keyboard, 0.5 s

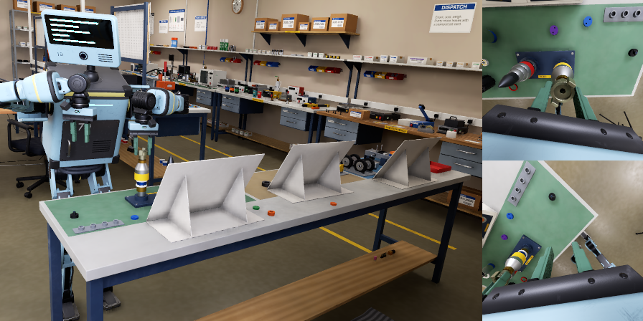R -581 348 1472, 1 100 0, -100 1 0, 36. L -366 402 1558, 0 100 0, -92 -1 -39, 41. Base. Camera 1438, 2 25 97, 100 -9 0

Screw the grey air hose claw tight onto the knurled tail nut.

R> x1 L> e47 x10
